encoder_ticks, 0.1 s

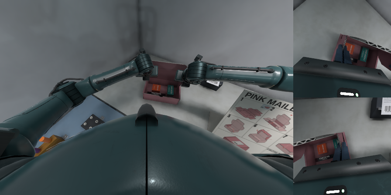R joints 79 50 -98 119 39 -78 93, 493 -204 157, 58 -12 -81, -24 -97 -2, 2. L joints 58 14 -70 97 28 -88 67, 533 -6 158, 58 -7 -81, -7 -100 4, 2. Torso joints 449. Base. Head 0 56. Camera 100 0 565, 56 0 -83, 0 -100 0
2951,2611,937,3407,2493,1160,3110,2,2709,2208,1251,3147,2363,1052,2812,2,449,0,0,2048,2048,2685

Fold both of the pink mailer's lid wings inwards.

2888,2617,889,3457,2291,1141,3209,0,2659,2250,1191,3219,2213,1103,2890,0,452,0,0,2048,2049,2684
